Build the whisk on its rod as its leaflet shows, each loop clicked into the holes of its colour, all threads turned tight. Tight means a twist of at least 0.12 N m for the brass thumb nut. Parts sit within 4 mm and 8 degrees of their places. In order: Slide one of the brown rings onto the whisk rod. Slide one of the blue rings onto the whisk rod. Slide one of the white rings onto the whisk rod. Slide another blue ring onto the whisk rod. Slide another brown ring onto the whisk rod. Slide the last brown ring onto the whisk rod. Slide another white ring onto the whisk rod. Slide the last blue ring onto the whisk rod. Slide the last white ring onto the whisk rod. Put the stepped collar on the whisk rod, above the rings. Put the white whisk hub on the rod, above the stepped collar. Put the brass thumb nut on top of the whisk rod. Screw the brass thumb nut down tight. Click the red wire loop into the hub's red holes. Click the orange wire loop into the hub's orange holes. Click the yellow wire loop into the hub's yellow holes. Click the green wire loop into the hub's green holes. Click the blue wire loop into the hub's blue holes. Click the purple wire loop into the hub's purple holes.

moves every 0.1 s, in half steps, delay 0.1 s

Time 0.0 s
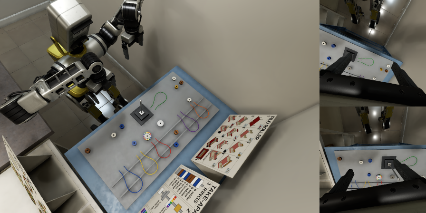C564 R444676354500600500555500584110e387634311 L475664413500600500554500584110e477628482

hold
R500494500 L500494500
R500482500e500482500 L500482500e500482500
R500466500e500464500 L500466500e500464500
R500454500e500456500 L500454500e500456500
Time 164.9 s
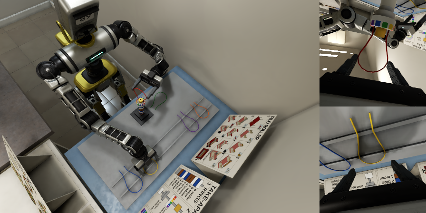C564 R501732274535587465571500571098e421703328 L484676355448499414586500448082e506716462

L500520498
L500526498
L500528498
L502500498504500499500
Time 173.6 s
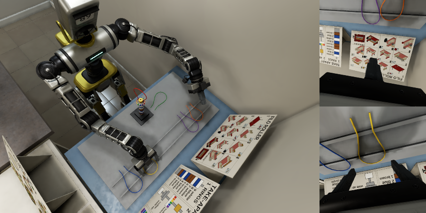C564 R501732274535587465571500571098e421703328 L571691351538563433585504552000e525686450

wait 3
R500502502 L504520499504500503540
R501502504 L508542500509498504540
R502502502 L515566497515496507540
L519584498520496510540
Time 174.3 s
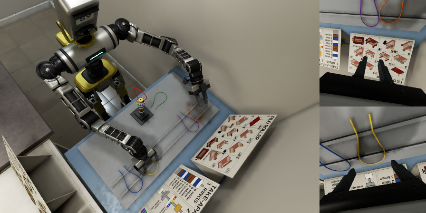C564 R501732275535587465571500571098e421703328 L572698351537567436585503553054e525687447

L521594496522496512540
L521596496522496512517
L519594498522496510500
L518588500520496510500
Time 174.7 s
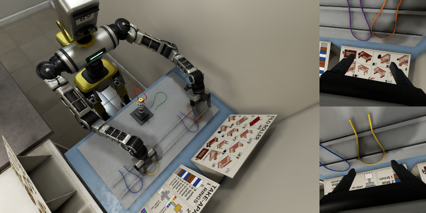C564 R501732275535587465571500571098e421703328 L576719350532580450583502556098e523689438

L515566499515496507500
L509542498509498504500
L504520499
L500506500502500500500
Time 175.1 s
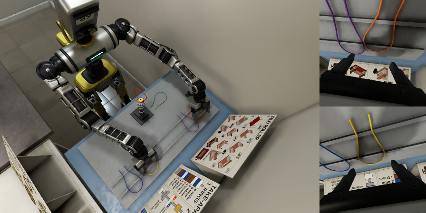C564 R501732275535587465571500571098e421703328 L579732350529586459582500557098e521689431

hold
hold
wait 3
R500502502
hold
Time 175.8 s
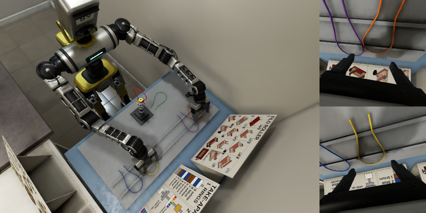C564 R501732275535587465571500571098e421703328 L579732350529587459582500557098e521689430

hold
hold
L507518495
L512534488
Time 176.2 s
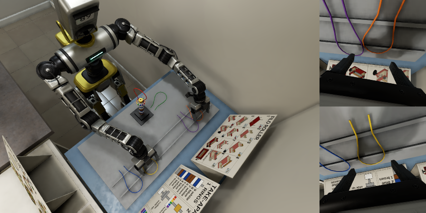C564 R501732275535587465571500571098e421703328 L580733350529587459582500557098e520689429

R500500498 L513538486
L510532490500498500500
L505526497
L500518500
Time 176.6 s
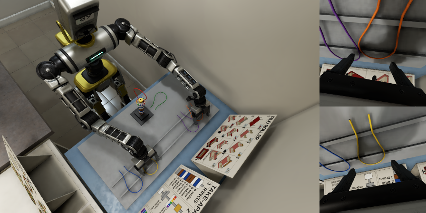C564 R501732275535587465571500571098e421703328 L582741347529587459582500558098e518689423

hold
L500502500
L500500500500500500460
L500500500500500500460
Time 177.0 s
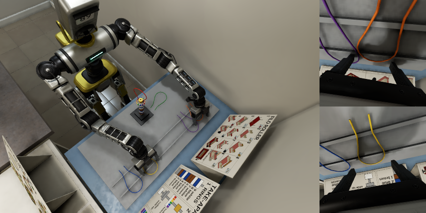C564 R501732275535587465571500571098e421703328 L582742348529587459582500558098e518689423

L500500500500500500460
L500500500500500500460
L500500500500500500460
L500500500500500500471
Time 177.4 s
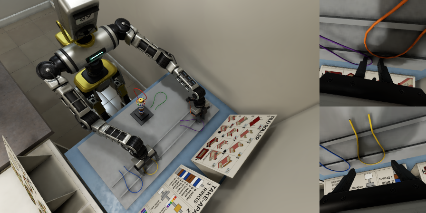C564 R501732275535587465571500571098e421703328 L582742348529587459582500558018e518689423

hold
hold
hold
hold
L500500500500500500540
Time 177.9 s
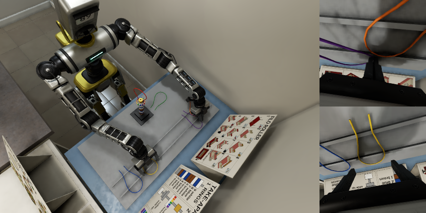C564 R501732275535587465571500571098e421703328 L582742348529587459582500558003e518689423

L500500500500500500540
L500500500500500500540
L500500500500500500540
L500500500500500500540
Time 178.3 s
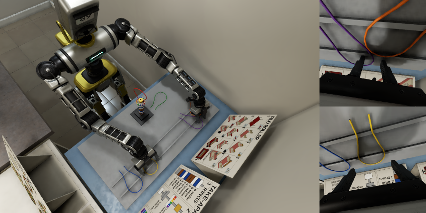C564 R501732275535587465571500571098e421703328 L582742348529587459582500558074e518689423

L500500500500500500524
hold
hold
L497490504
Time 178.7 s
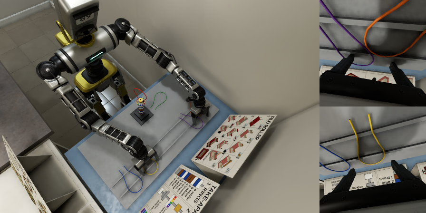C564 R501732275535587465571500571098e421703328 L582742348529587459582500558098e518689423

L494470509
L491458513
L491456513
L494468509
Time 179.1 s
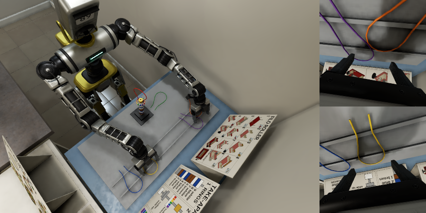C564 R501732275535587465571500571098e421703328 L580734350529587460582500558098e520689429

L497484504
hold
hold
hold
L493504517496506497490e507510536
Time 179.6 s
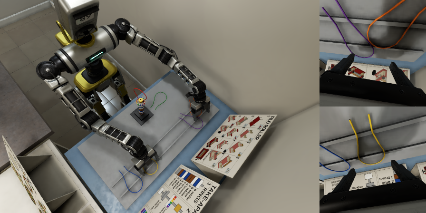C564 R501732275535587465571500571098e421703328 L580732350529587460582500558098e521689430

L485510536491512496500e510524573
L479518553489518494500
L475522554489520494500
L483528537493514497500
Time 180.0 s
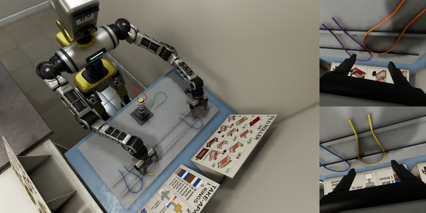C564 R501732275535587465571500571098e421703328 L576735359528583451587500549088e522695449

L493534515
L498528500498500500500
L500520498
L500510500500500500500
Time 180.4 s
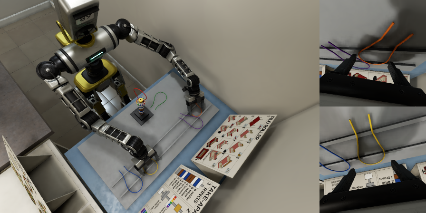C564 R501732275535587465571500571098e421703328 L575741362527581448589500546088e521698452

hold
hold
L500500500500500500460
L500500500500500500460
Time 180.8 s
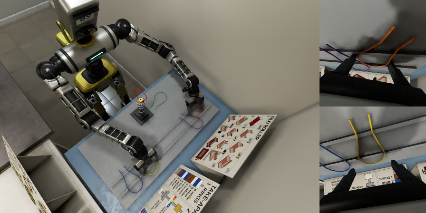C564 R501732275535587465571500571098e421703328 L575742362527581448589500546084e520698452

L500500500500500500490
L500500500500500500490
L500500500500500500490
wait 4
L497476504
L493446503
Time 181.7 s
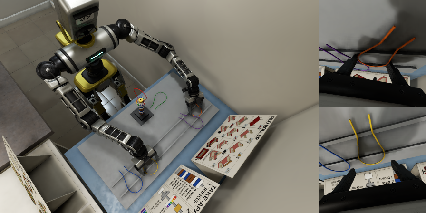C564 R501732275535587465571500571098e421703328 L574740363527581448589500546080e521698452

L488416498496504499500
L485398491491506496500
L479390482487508495500
L477386473483510495500
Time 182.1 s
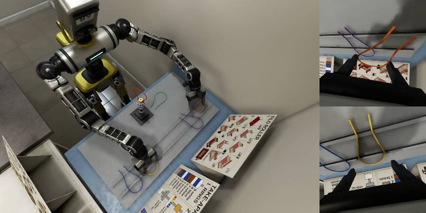C564 R501732275535587465571500571098e421703328 L571718361527577442591501542080e523692455

L476388469481510494500
L478388467481510494500e512470492
L478386467481512492500
L476386469481512492500
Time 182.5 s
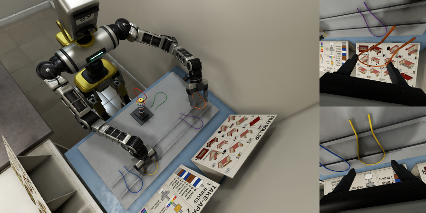C564 R501732275535587465571500571098e421703328 L566693354525566429594501534080e526686453

L472388468481512494500
L469388470479512494500
L458390475471510494500
L447394481462510495500
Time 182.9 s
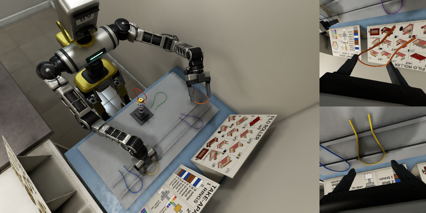C564 R501732275535587465571500571098e421703328 L558668347521551417597502526080e527681449

L432406491456510497500
L423420499451510501500
L417436506447510502500
L414450514447508502500
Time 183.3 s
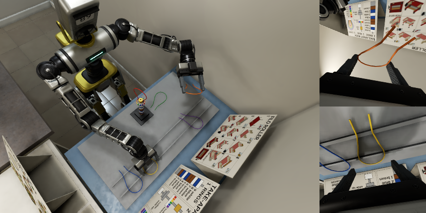C564 R501732275535587465571500571098e421703328 L541650347515517403598510517080e525688453

L413462520446506504500
L412470524446506506500
L411474526446508504500
L411476526448508504500
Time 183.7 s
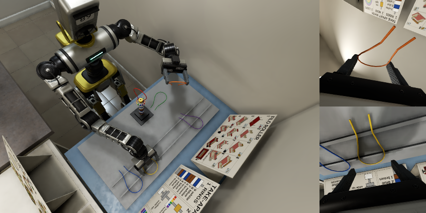C564 R501732275535587465571500571098e421703328 L522642352510477403598518506080e516706457

L410478525450506505500
L410482523454504505500
L418488515467502504500
L428494504479502502500
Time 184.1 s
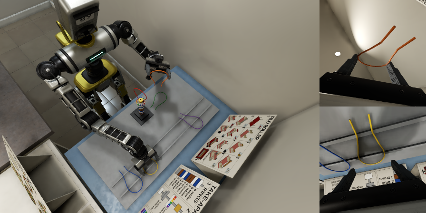C564 R501732275535587465571500571098e421703328 L502638357509448415598522497080e496725447

L434498495487502502500
L435502489
L441504487
L455504489
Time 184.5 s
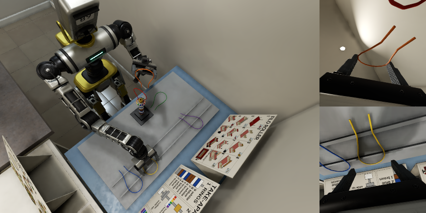C564 R501732275535587465571500571098e421703328 L488638356509443418597522495080e481731438

L475502493
hold
hold
hold
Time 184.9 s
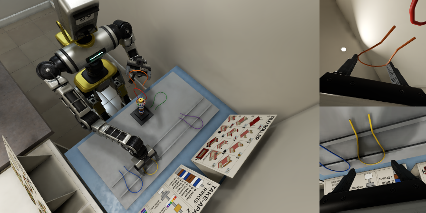C564 R501732275535587465571500571098e421703328 L485639355508443418597522495080e478732436

L500522500
L500548500
L500566502
R500502500 L500576502
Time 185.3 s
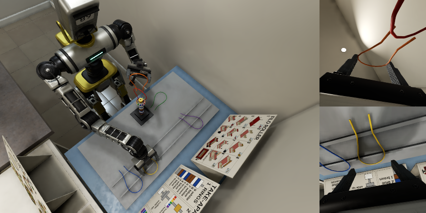C564 R501732275535587465571500571098e421703328 L485648355509443418597522495080e476735446

R505516495 L500582500500498500500
R512532490 L500580498
R514536491 L500566498
R512532492500498498500 L500550500
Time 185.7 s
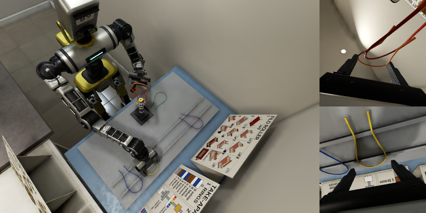C564 R503738273535587465571500571098e422702328 L485664355509443418597522495080e472736459

R505524497 L500536500
R500516500500500500500 L500524500
R500510500 L500512500
hold
